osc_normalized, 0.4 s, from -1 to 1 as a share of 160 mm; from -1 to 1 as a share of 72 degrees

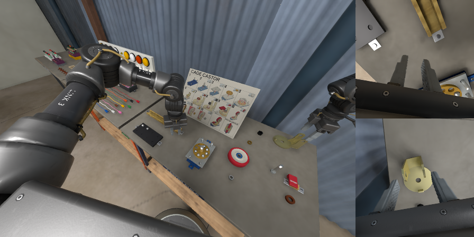R 636 -534 109, 0 0 -100, -99 15 0, 60. L 513 123 74, 1 0 -100, 39 -92 0, 27. Base. Camera 129 18 595, 68 16 -72, 23 -97 0

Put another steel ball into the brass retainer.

[0.000, 0.000, 0.000, 0.000, 0.000, 0.000, -0.09, 0.081, 0.553, -0.018, 0.003, 0.005, 0.019, 0.52, 0.000, 0.000, 0.000]
